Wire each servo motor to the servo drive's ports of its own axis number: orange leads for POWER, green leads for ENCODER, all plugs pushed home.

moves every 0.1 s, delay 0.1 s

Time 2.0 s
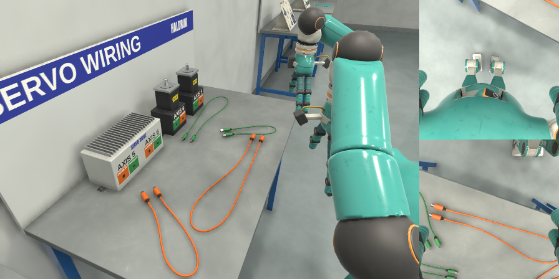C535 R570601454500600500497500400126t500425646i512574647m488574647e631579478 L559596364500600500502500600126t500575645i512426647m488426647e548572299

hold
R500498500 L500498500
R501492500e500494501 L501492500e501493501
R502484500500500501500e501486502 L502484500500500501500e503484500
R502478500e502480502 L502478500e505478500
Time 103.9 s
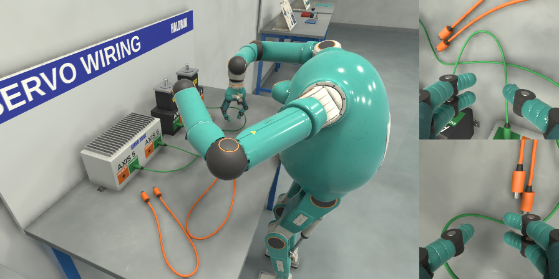C535 R524653510499600506402500480031t500476645i512523647m488523647e555599578 L488640459512591539459540418028t500523646i512478647m488478647e509597370

R484524473499503500500 L506488439489500503500
R488522481499501501500 L506488439489500502500
R491516487 L507488439488500502500
R496509493 L507488440488499503500
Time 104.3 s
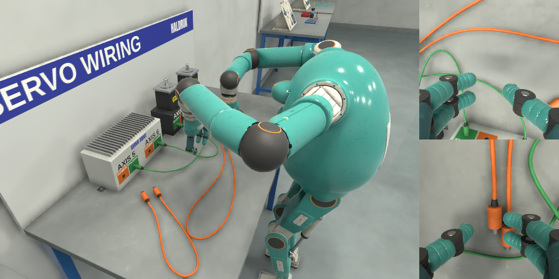C535 R518662499500600506401500484031t500476645i512523647m488523647e548605565 L490635432507597524458525413028t500523646i512478647m488478647e525578356

L506488440489499503500e548442499
L505489441489500503500
L505489444490500503500
L504491453491499502500
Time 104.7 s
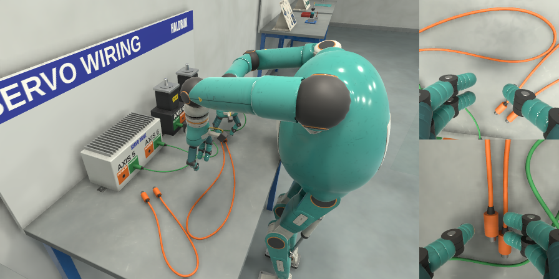C535 R517664498499600505401500484031t500476645i512523647m488523647e548606564 L493630405502600508458508410028t500523646i512478647m488478647e545554355

L503493465493499502500
L502497481
hold
hold
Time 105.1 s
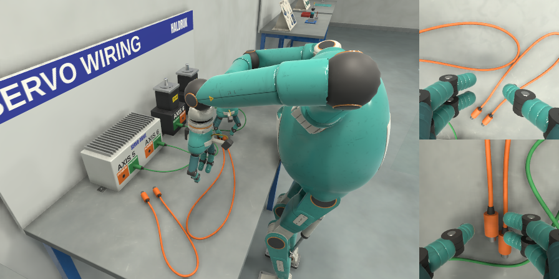C535 R517664498499600505401500484031t500476645i512523647m488523647e548606564 L494628392500600501459501409028t500523646i512478647m488478647e556546357

hold
R499503501 L500500500
R498508502500501500500
R498512502
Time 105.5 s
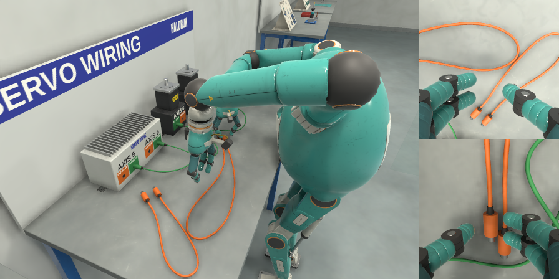C535 R517665499499600505401500484031t500476645i512523647m488523647e548606564 L494628392500600501459500409028t500523646i512478647m488478647e556546357

R499513501500501500500t500504500i500496500m500496500
R500512501t500505500i500495500m500495500
R500509500i500495500m500495500
R500505500t500505500i500495500m500495500
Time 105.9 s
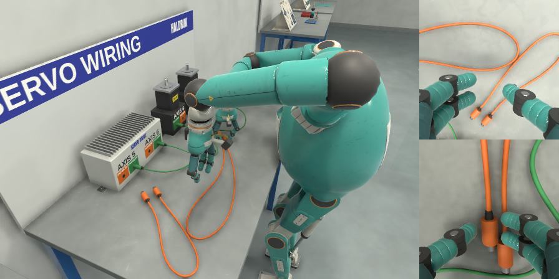C535 R516670499499600505401500485024t500479645i512520647m488520646e548609564 L494628392500600500459500409028t500523646i512478647m488478647e556546357

R500504501t500503499i500498499m500498499
Rt500506498i500495499m500496499
Rt500506498i500495499m500495499
R502500500t500506498i500495499m500495499
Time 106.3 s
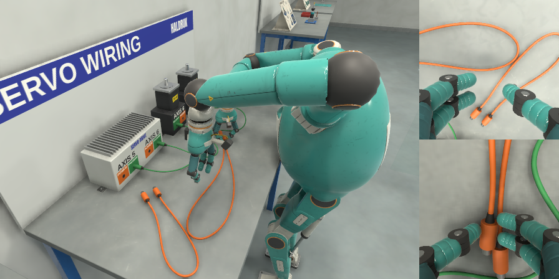C535 R516671499499600505401500485015t500484644i512516646m488516646e549610564 L494628392500600500459500409028t500523646i512478647m488478647e556546357

R504500501t500503499i500498499m500497499
R507501501i500498499m500497499
R509501502
R508501501
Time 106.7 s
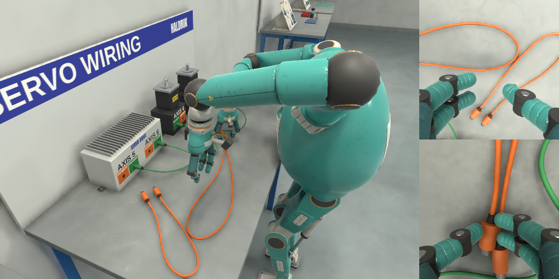C535 R518671499499600505401500485012t500485644i512514645m488516646e549610565 L494628392500600500459500409028t500523646i512478647m488478647e556546357

R507501501
Rt500501500i500499500m500498500
R501502501t500498501i500502501m500500501
R500504500t500497501i500503501m500501500
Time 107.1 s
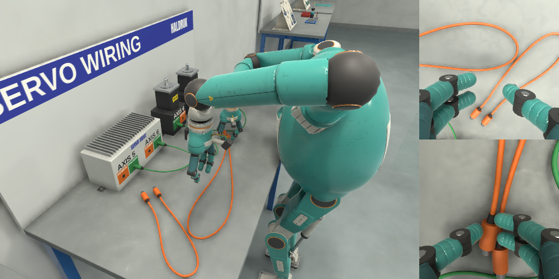C535 R521671500499600505401500485013t500485644i512514646m488516646e550611566 L494628392500600500459500409028t500523646i512478647m488478647e556546357

R500505500t500497501i500504501m500501500
R500505500t500497501m500502500
R500506500i500503501m500497501
R500507500t500499500
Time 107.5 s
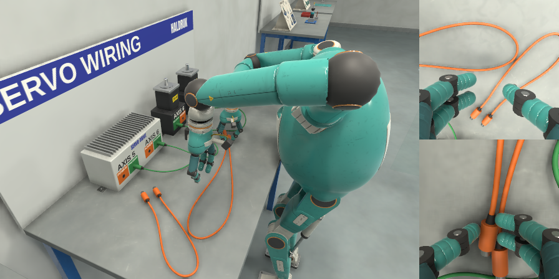C535 R521671500498600505401499485017t500481645i512514645m488516646e550611566 L494628392500600500459500409028t500523646i512478647m488478647e556546357

hold
Ri500504502m500496501
Rt500505499i500502502m500498500
R502505500t500513495i500496499m500492497
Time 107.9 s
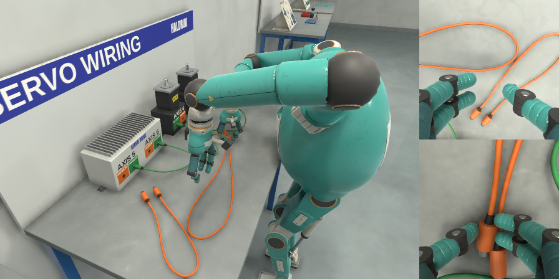C535 R520672500498600505401499485016t500480645i512513644m488513646e550611566 L494628392500600500459500409028t500523646i512478647m488478647e555546357

Rt500521491i500490497m500486494
Rt500522490i500487496m500484493
R502504500
R501501500
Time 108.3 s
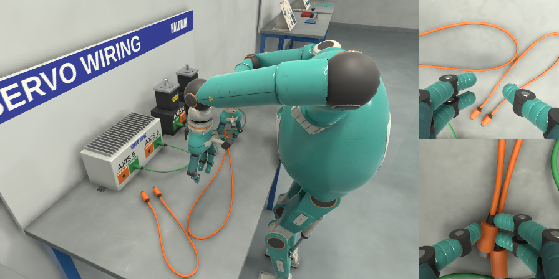C535 R520672500498600505401499485012t500484644i512513644m488513646e550611566 L494628392500600500459500409028t500523646i512478647m488478647e555546357

R501498500i500487495
R501490500m500483493
R501482500
R500476500t500514494i500491497m500487496
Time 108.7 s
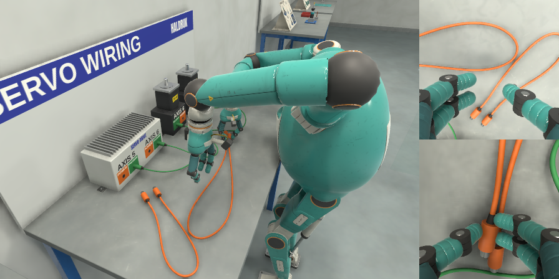C535 R521669500499600505401500485011t500485644i512513645m488513646e550610566 L494628392500600500459500409028t500523646i512478647m488478647e556546357

R500476500t500513495i500492497m500488496
R499485500e498488500
Rt500514494i500491497
hold
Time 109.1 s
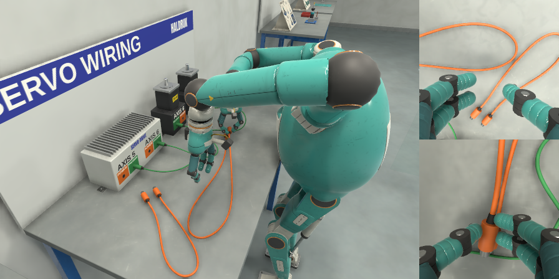C535 R521661500499600505401500485012t500485645i512513645m488514647e549605566 L494627392500600501459500409028t500523646i512478647m488478647e556546357

hold
hold
hold
R500495502500498500500
R500489506500496500500
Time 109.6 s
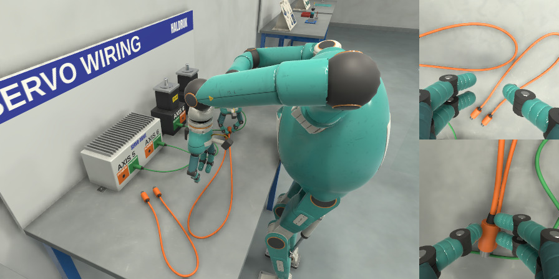C535 R521661500499600505401500485012t500485645i512513645m488514647e549605566 L494628392500600501459500409028t500523646i512478647m488478647e556546357

R499482513500493500500
R498477520500489500500
R497478529500484500500
R497483537499480499500
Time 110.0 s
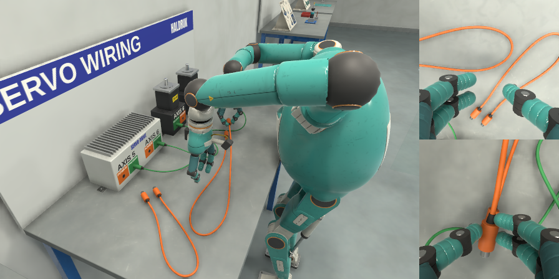C535 R520652507498600505404499472012t500485645i512513646m488514647e550600571 L494628392500600501459500409028t500523646i512478647m488478647e556546357

R497491545499477499500
R495498551499475499500t500515493i500490496m500486494
R495501553499473499500t500517492i500488495m500485493
R495502553500473499500t500519491i500487495m500483493
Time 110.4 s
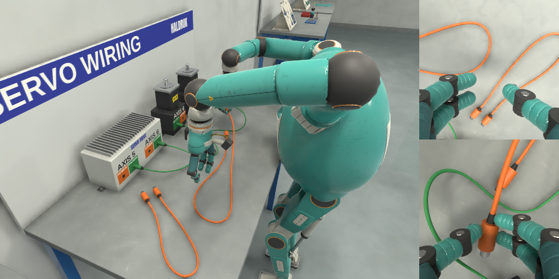C535 R519649527498600502420500440012t500485644i512513645m488514646e561597585 L494628392500600501459500409028t500523646i512478647m488478647e556546357

R495502553500473499500t500520490i500486494
R494502553500473499500
R494503551500474499500
R493504547500475499500
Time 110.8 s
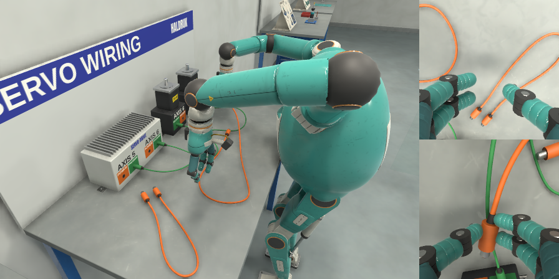C535 R517650551498600501450500413011t500485644i512513645m488514646e574596597 L494628392500600501459500409028t500523646i512478647m488478647e556546357

R490509540500479499500t500517492i500488495m500484493
R485514532500484499500t500513495i500491497m500487495
R482519521500490499500
R479521513500494500500t500515494i500490496e490507493
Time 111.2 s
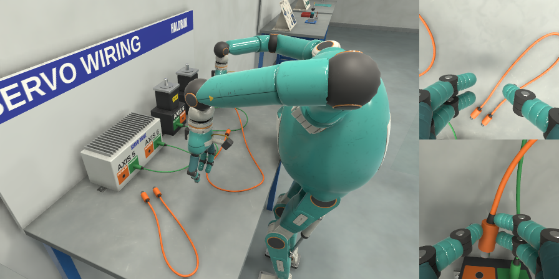C535 R512655567500600500476500403012t500485644i512513646m488514647e580596600 L494628392500600500459500409028t500523646i512478647m488478647e556546357

R480519509t500517492i500488495m500485494
R482515508501498501500t500515494i500490496m500486495
R486510506t500514494m500487495
R490505504
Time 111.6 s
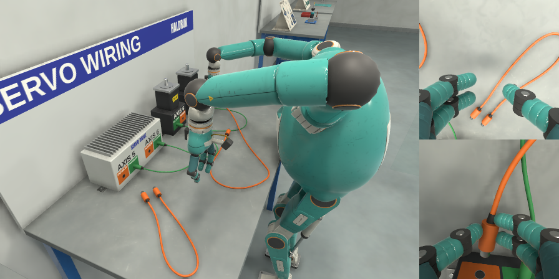C535 R504662571500600500481500402012t500485645i512513646m488514647e575600597 L494628392500600500459500409028t500523646i512478647m488478647e556546357

R495502502
hold
R500500500
hold
hold
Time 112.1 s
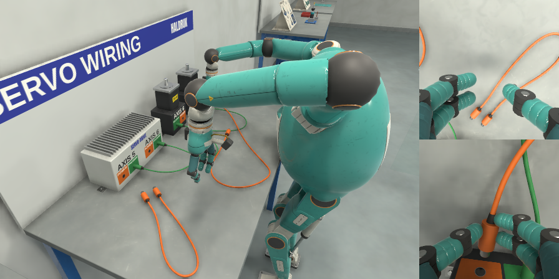C535 R502663572500600500481500402012t500485645i512513646m488514647e573600595 L494628392500600500459500409028t500523646i512478647m488478647e556546357

R497499502
R494498503499500499500
R492498504
R490499505500499499500
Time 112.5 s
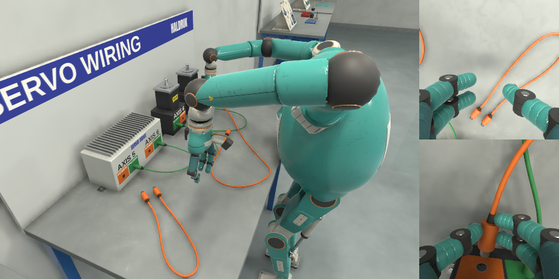C535 R501663573501600500481500402012t500485645i512513646m488514647e572600595 L494628392500600500459500409028t500523646i512478647m488478647e556546357

R492499504
R494499502
R497500501
hold
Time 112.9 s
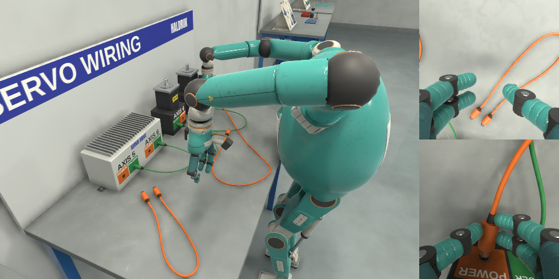C535 R497662574501600500481500402012t500485645i512513646m488514647e569600593 L494628392500600500459500409028t500523646i512478647m488478647e556546357

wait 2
R499500500
R498500501500500501500
R498500501
R498500501
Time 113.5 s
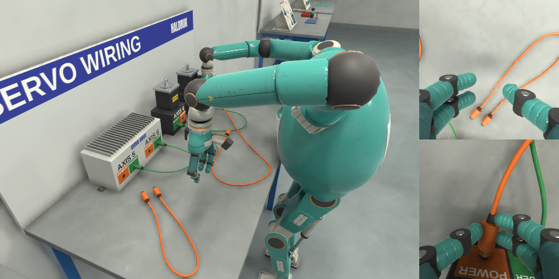C535 R497663575501600500481500402012t500485645i512513646m488514647e569600592 L494628392500600500459500409028t500523646i512478647m488478647e556546357

R496500502
R495500502
R494500502
R494500503t500516493i500489496m500485494
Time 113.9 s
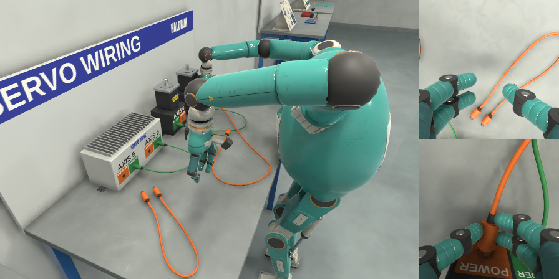C535 R496663575501600500481500402012t500485645i512513646m488514647e568600592 L494628392500600500459500409028t500523646i512478647m488478647e556546357

R493500503t500518492i500487495m500483493
R492500503t500520490i500485494m500482492
R491500504t500520490
R491500504
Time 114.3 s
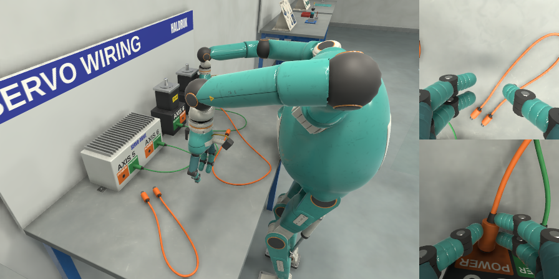C535 R495663576501600500481500402011t500485645i512514646m488514647e567600590 L494627392500600501459500409028t500523646i512478647m488478647e556546357

R493500503
hold
R496500502
R499500500
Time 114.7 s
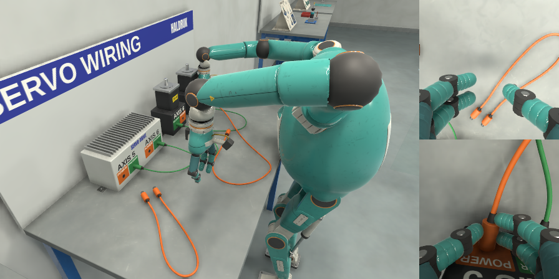C535 R494663576501600500482500402011t500486644i512514646m488514647e566600590 L494627392500600501459500409028t500523646i512478647m488478647e556546357

R501500500
R502500499
R502500499
Rt500515494i500490496m500486495
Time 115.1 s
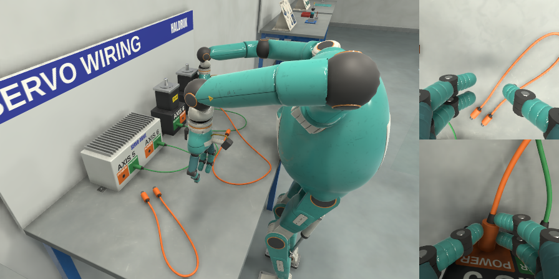C535 R494663576500600500481500402011t500486644i512513646m488514647e567600591 L494628392500600500459500409028t500523646i512478647m488478647e556546357

Rt500516493i500489496m500485494
Rt500518492i500487495m500483493
Rt500519491i500486494 L499501500t500501500i500498500m500498500
Rt500513494i500492496m500489495 L494505504500503500500
R501500500t500500498i500502499m500501498 L487510508500507500500
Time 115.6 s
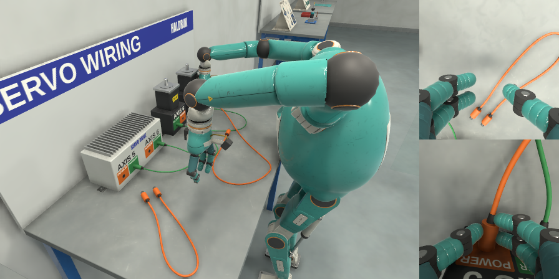C535 R494663576500600500481500402011t500485645i512513646m488514647e567600591 L493628393500600500458500409029t500524646i512478647m488477647e555546357

Rt500491501i500510501m500509500 L476519515500513501500t500501500
R500500499t500490501i500510501m500510500 L466527522501519502500
Rt500490501i500509501m500509500 L459534526501522502500
R499499500t500496501i500504501m500504500 L456536527501523502500
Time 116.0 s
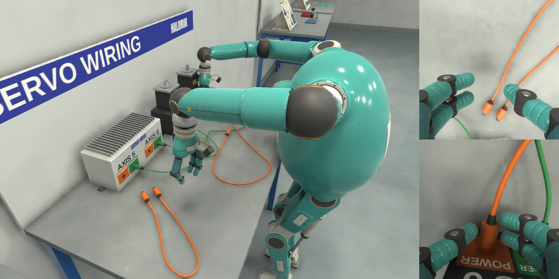C535 R494663576500600500481500402027t500478645i512521646m488521647e567600591 L481638400499600502439501421031t500525646i512476647m488476647e541558354

R500494501 L457537527501522502500
R502489500 L460535526501518502500
R508484497 L466533522501512502500
R514480495 L472531518500507502500
